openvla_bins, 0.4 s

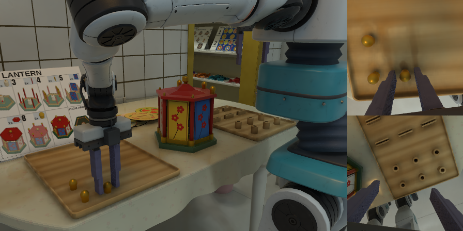R 316 -220 1121, -1 96 28, 98 -5 19, 100. L -167 175 693, -1 96 29, 70 -20 69, 36. Base. Camera 391, 1 -96 -28

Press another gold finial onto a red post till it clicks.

128 128 128 128 128 128 198 128 128 128 128 128 128 0 128 128 128
